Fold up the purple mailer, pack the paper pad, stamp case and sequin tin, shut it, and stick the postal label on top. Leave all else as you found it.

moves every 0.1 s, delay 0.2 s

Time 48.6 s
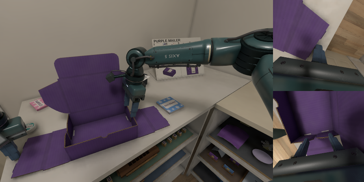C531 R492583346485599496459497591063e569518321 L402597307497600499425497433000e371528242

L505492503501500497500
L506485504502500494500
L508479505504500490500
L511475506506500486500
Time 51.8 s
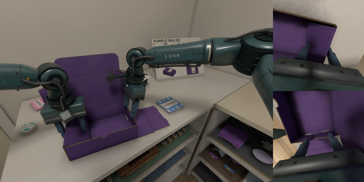C531 R492583346485599496459497591063e569518321 L445588323498600500407498463054e395514271

L496513499502500495500
L495509499502500495463
L493503498
L492500498
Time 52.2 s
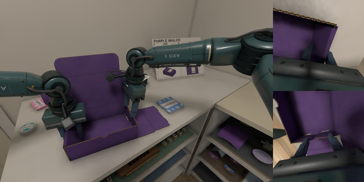C531 R492583346485599496459497591063e569518321 L443593322497600499407497463037e394516271

hold
hold
hold
hold
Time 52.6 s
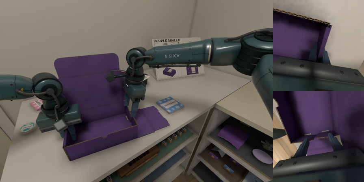C531 R492583346485599496459497591063e569518321 L441594321501600501407502462009e391517269

L500510501e503500503
L500517501500501500515
L500518501
L500515502
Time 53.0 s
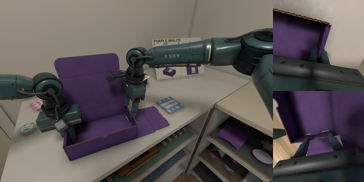C531 R492583346485599496459497591063e569518321 L441594321500600500407501462009e391517269

L501501502500500500500
L501498502
L501481502
L500462502
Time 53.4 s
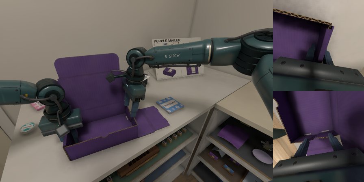C531 R492583346485599496459497591063e569518321 L441598321500600500407500463024e392518270

L500451502
L500452502e503480490
L500470502e504485493
L500491501e502495498
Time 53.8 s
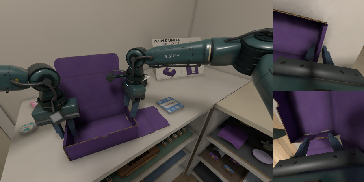C531 R492583346485599496459497591063e569518321 L441585321500600500407500463024e391513267

hold
L500501502500500500476
hold
hold
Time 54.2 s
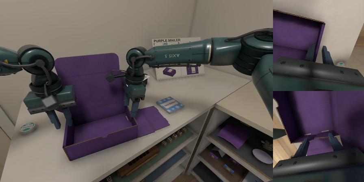C531 R492583346485599496459497591063e569518321 L441576321500600500407500463024e392509265

L500502501
hold
hold
L500502502
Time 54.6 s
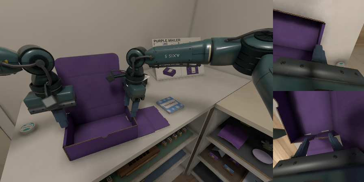C531 R492583346485599496459497591063e569518321 L441576321500600500407501463000e392509265

L500507502
L500513502
L500515501
R503515498498499497460 L500513501
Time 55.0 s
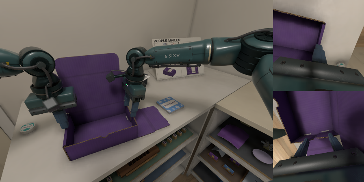C531 R492583346485599496459497591063e569518321 L441578321500600500407500463000e392510265

R508498498498496497460 L499515501
R514480499499491498460 L499519500
R519477505501486499460e513491493 L498520500
R523488509501483498460
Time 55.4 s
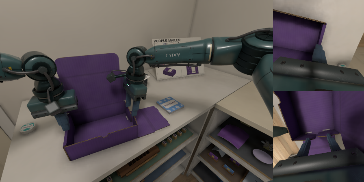C531 R493582345487599495457499590053e570517321 L441580321501600501407501463000e392511266

R525498511501482498465
R525501512502482498500
R525502512502481498500
R525503511502481498500
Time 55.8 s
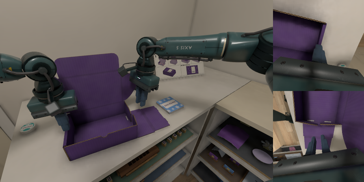C531 R504576348491599495434498575012e576516319 L441580321500600501407501463000e391511266

R525503511502482497500
R525502511502482497500
R525502512502482498500
R526503512502482498500e513502494
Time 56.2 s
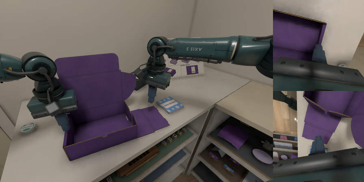C531 R515576353495600497416498554000e582519317 L441580321500600501407501463000e391511266

R524505511502482498500e512501494
R521507510502481498500
R517513508501481497500
R513518507501482497500
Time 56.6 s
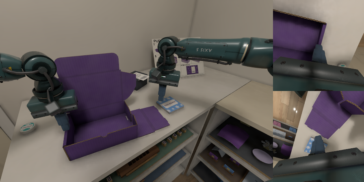C531 R526577357499600499404499529000e588520315 L441580321501600501407501463000e391511266

R509522505501482497500
R506523504501483498500
R502515503500489499500
R500507502500496499500
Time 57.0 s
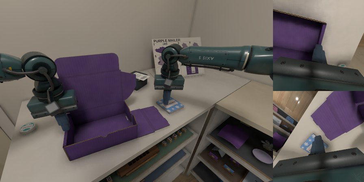C531 R531583359502600501400502505000e591524314 L441580321500600501407501463000e391511266

hold
R499501502
hold
hold
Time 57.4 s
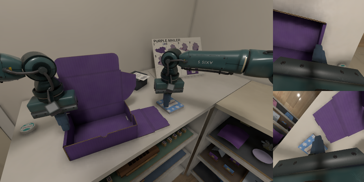C531 R532587359503600502400503495000e591525315 L441580321500600501407501463000e391511266

R499501502
hold
R499501502
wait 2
R498523503
R498542504
R498537503
R498520502
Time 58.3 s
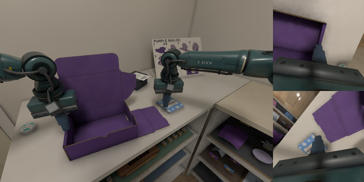C531 R532590360503600502400503495000e591526315 L441580322501600501407501463000e391511266

R495508500e496499502
R492503499
R492500498
R495497499
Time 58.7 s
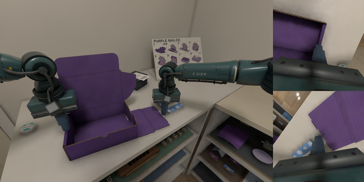C531 R531600360503600502400503496000e589530317 L441580321500600501407501463000e391511266

R495492499
R494489499
R492488498
R491488498
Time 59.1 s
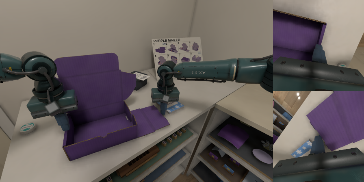C531 R530598360504600502400504496000e589529317 L441580321500600501407501463000e391511266

R491489497
R492494498
R499507501
R506520504
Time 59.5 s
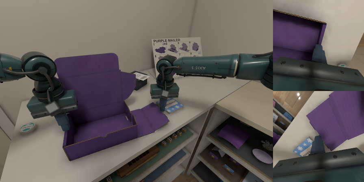C531 R528593359504600503400504496000e588527317 L441580321500600501407501463000e391511266

R507523504
R504517503
R499509501
R495502500
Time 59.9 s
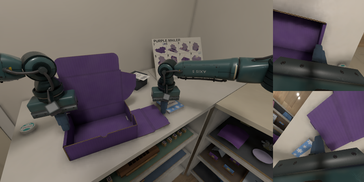C531 R530598360503600502400503495000e589529317 L441580321500600501407501463000e391511266

R494496499499500502500
R495489500498500504500
R492482499496499508500
R490478498495499512500e509496494
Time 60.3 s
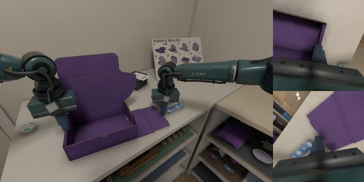C531 R530599359503600502400503496000e589530317 L441580321500600501407501463000e391511266

R486474496494500516500e511498493
R483472495493500517514e509499494
R483474494492500518500
R482476492492500518528
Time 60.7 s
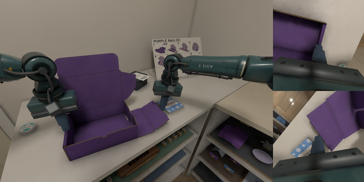C531 R527590358487599495401487495000e593529315 L441580321500600501407501463000e391511266

R479479491492500518500
R476481491493499518526
R474484490495497517500
R472486489498494515522
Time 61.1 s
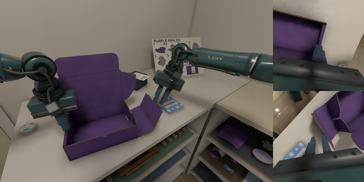C531 R520579355463591484408462498025e596530313 L441580321500600501407501463000e391511266

R469491488500492513500
R468497488501492511516e494504505
R468503488503493507500e490501507
R467507489504493504500e487500508
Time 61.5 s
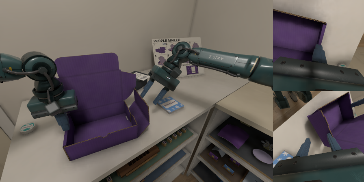C531 R510573350446581478418444495055e596533313 L441580321500600501407501463000e391511266

R469513490505493500500
R472518492507493498500
R477520495508492495497
R484520497509493491500
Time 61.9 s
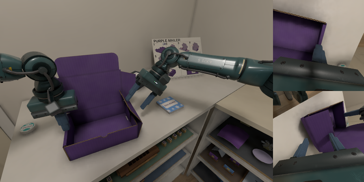C531 R495574344441577476425437481067e591533317 L441580321500600501407501463000e391511266

R492517499508496488494
R498513500506498486494
R500511501506500484500
R499510501507500482500
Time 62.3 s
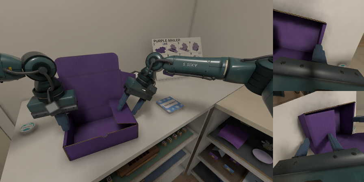C531 R488581341450584480422446468060e582531321 L441580321500600501407501463000e391511266

R498509501507500482500e473479503
R498509501507500482500
R499509502507500482500
R499511502506500483495
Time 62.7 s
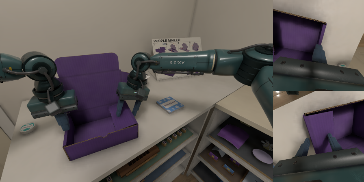C531 R488585341475596490411473462058e573524322 L441580321500600501407501463000e391511266

R501513503506500485500
R504515504505500487492
R505516504503500493500
R505516504500500499490
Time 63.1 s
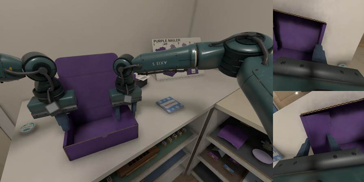C531 R488589341499600500408499461053e560519323 L441580321501600501407501463000e391511266

R504515503498500503500
R504512503498500505463
R505506504498500504500
R508502505
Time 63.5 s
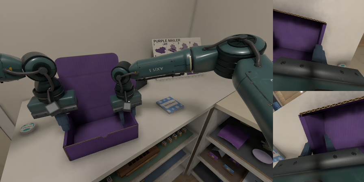C531 R490595342503600502408504461036e559521324 L441580321500600501407501463000e391511266

R507502505
R505502504
hold
hold
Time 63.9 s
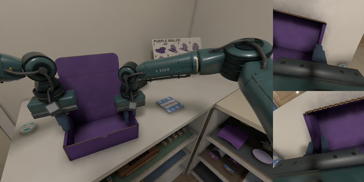C531 R492595343498600500408498461013e564523324 L441580322501600501407501463000e392511266

hold
R499511502
R499517502500500500515
R499519502
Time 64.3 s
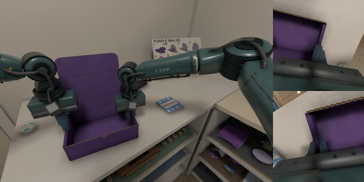C531 R493595343500600500408500461009e563522324 L441580321501600501407501463000e392511266

hold
hold
R498498501
R498481501e500487496
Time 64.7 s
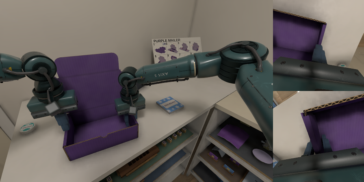C531 R493599343500600500408500461024e563524324 L441580321500600501407501463000e391511266

R499463501
R499452501
R499453501
R499471501
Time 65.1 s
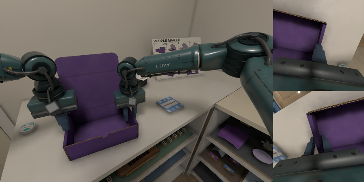C531 R492588343500600501408500461024e563520323 L441580321501600501407501463000e391511266

hold
hold
R499502502499499500476
hold
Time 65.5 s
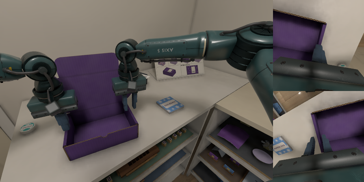C531 R492577343500600501408500462024e564515321 L441580321500600501407501463000e391511266

hold
hold
hold
hold
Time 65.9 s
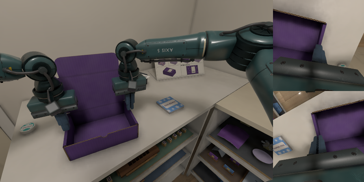C531 R492577343500600500408500461000e564515321 L441580321500600501407501463000e391511266

R499503502
R499508502
R499514502
R499515502
R500514502
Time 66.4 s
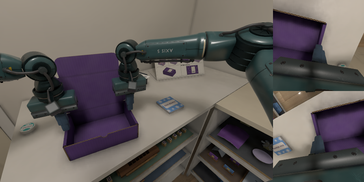C531 R492578343500600500408500461000e564515321 L441580321500600501407501463000e391511266

R500516502e499502501
R500519502
R500520502
hold
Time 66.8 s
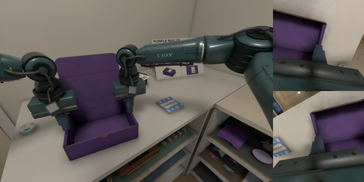C531 R492581343499600501408499461000e564516322 L441580322500600502407501463000e391511266

hold
hold
R502496501498500500540 L497498499
R505476499496500501540 L494480495498499500500
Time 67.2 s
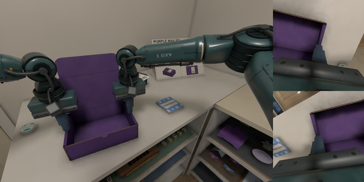C531 R492581343499600501408499461000e564516322 L441580322500600502407501463000e391511267

R513467495493498506540 L486471483500496500500e489486477
R523473493491496510540 L477476468500493500500e480488465
R535488507495496508540 L470488463500491500500
R542496523502496504540 L468493461500491500500
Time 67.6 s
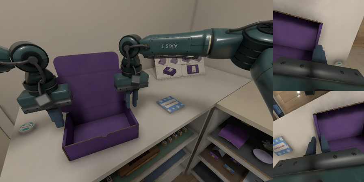C532 R494575341498600496408496460016e569514319 L439574319500600500408500462000e390508260

R544499531506497501540e529504490 L468494460500491500500
R545501534508498499540 L468495460500491501500
R544501535509498498540 L468495461499492501500
R544501536509498499540 L468494460499491500500e482521452
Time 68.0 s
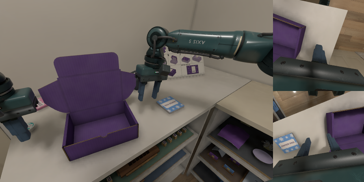C531 R509569347488599493412486455052e584518315 L427569303501600501413501450000e378510241

R543502535509497499535 L468494460499491500500e485525452
R542505534509498499500 L470495463500492500500e488530456
R536518531507498499500 L481498476499495501500
R527533526506499499500 L494500492499498501500
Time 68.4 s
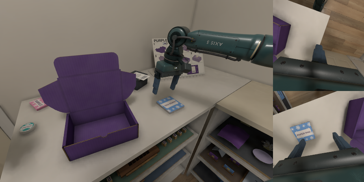C531 R531570364490599506413494450093e593521312 L411566284501600501422501438000e370519221

R515546518 L499500500
R504548508502500499500e500514504
R499533503
hold
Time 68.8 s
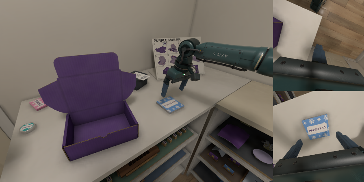C531 R542582375490598514414499448110e597527311 L406565278500600501425500434000e368524214

hold
hold
hold
hold
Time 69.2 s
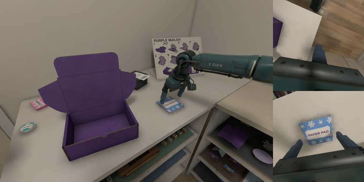C531 R542590376491598515415500448110e597529312 L406565278500600501424500434000e368524214

R500500499 L500500499
R501500498
L500500499
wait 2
R498507503
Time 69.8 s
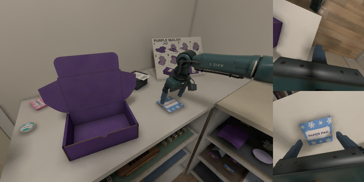C531 R543590376491598515414500448110e598529311 L406565277500600501425500434000e368524214

R497514505500499500500
R498517504
R499515502
R500513501
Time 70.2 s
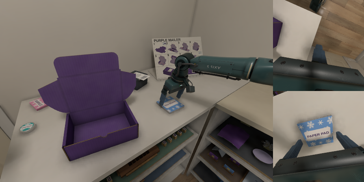C531 R542594377491598515415500447110e597530312 L406565277500600501425500434000e368524214

R500509501
R500505500
hold
hold
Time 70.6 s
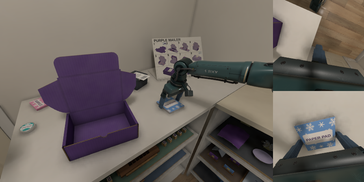C531 R542598377491598515415500447110e596532313 L406565277500600501425500434000e368524214

R500500500500500500487
hold
hold
hold
hold
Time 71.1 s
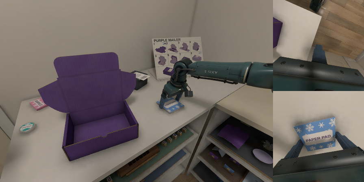C531 R542599377491598515415500447102e596532313 L406565277500600501425500434000e368524214

R500500500500500500495
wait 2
R501478498500500500504
R501456496
R500446494499500500500
R496451491498500500500e498480496
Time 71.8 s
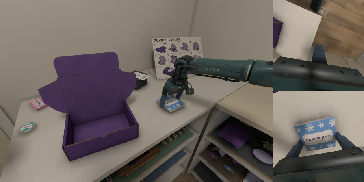C532 R542592377491598515415500447102e596531312 L406565277500600500425500434000e368524214

R484462483496501501500e495482498
R472473474494502501500e490485502
R464485469493502500500e486489505
R462493467492502500500e484491507
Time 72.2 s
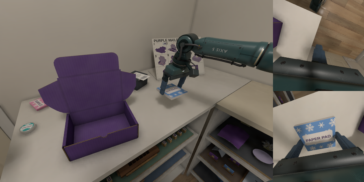C531 R538574371490599511414497449102e596524311 L406565277500600501425500434000e368524214

R460498466491502501500e483493508
R460498467492502501500e481493508
R460498467492502501500e480494508
R459497467492502501500e478494508
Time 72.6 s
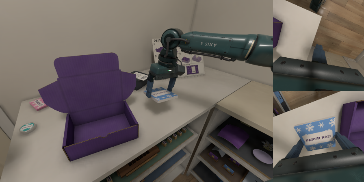C531 R521571357490600500413491452102e590520313 L406565277500600501424500434000e368525214

R458498470494502501500e475493508
R456499473497502501500e472493508
R454500478501502500500e467492507
R452501484504503499500e461490506
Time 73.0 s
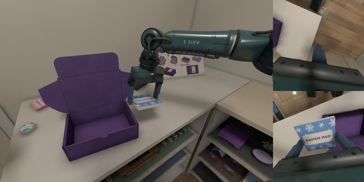C531 R503570343489599491411486456102e580517317 L406565277500600500425500434000e368525214

R450502491508503498500e456489504
R449503495511503498500e453488501
R449506498513503498500e451490497
R453510500514503498500e452493495
